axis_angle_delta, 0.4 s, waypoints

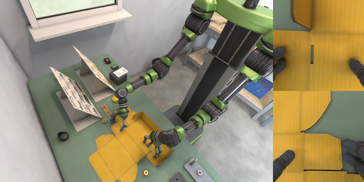R 767 -109 840, 48 17 -86, 15 -98 -10, 72, tips 0 -45 146, 12 44 146, -12 44 146. L 667 139 820, 23 3 -97, 4 -100 -3, 97, tips 0 57 145, 12 -57 147, -12 -57 146. Base. Camera 1017 339 1829, -42 -49 -76, -81 58 8

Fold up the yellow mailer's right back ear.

right position: 0.2 0.5 -1.5; gripper: 7.1; thumb: 0.0 0.0 0.0; index: 0.0 -0.1 0.0; middle: 0.0 0.0 0.0
left position: -0.3 0.1 -1.6; rotation: 0.48 0.88 0.03 0.8; gripper: 9.9; thumb: 0.0 0.2 0.0; index: 0.0 0.0 0.0; middle: 0.0 0.0 0.1
base: 0.1 0.0 0.0
